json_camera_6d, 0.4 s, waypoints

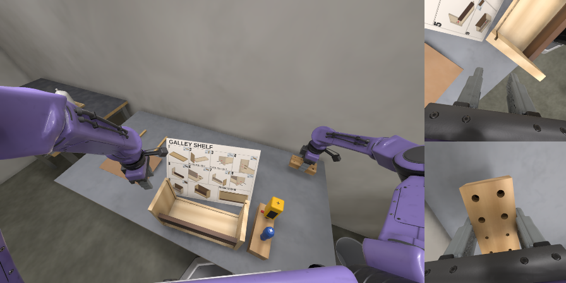R 473 119 786, 0 67 74, -50 64 -58, 60. L -235 143 557, 2 66 75, 18 74 -65, 40. Base. Camera 761, 0 -67 -74
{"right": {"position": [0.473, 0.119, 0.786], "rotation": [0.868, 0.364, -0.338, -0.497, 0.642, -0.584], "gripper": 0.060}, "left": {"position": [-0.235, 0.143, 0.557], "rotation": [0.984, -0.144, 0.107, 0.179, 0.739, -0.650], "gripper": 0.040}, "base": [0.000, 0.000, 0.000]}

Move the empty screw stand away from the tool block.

{"right": {"position": [0.473, 0.119, 0.784], "rotation": [0.867, 0.366, -0.337, -0.497, 0.644, -0.581], "gripper": 0.050}, "left": {"position": [-0.236, 0.145, 0.555], "rotation": [0.984, -0.145, 0.106, 0.179, 0.740, -0.648], "gripper": 0.040}, "base": [0.057, 0.004, 0.134]}
